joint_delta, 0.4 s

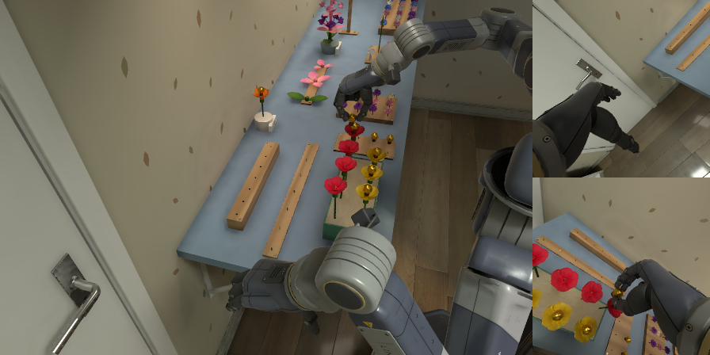R joints 55 81 -82 116 59 -75 47, 471 -155 253, 0 0 -100, 97 25 0, 18, tips 15 30 124, 24 62 125, 6 63 125, -10 40 64, -22 39 57. L joints 90 52 -37 119 67 -111 -4, 334 422 303, 0 0 -100, -100 0 0, 96, tips 15 12 123, 21 -106 124, 4 -106 125, -13 -107 122, -28 -104 102. Torso joints 590. Base. Camera 148 676 872, 43 -59 -69, -84 -54 -6

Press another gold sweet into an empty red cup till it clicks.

R444474462512432488571496t500502499i500499500m500499500r500500500l501500500 L501500500500501500500500
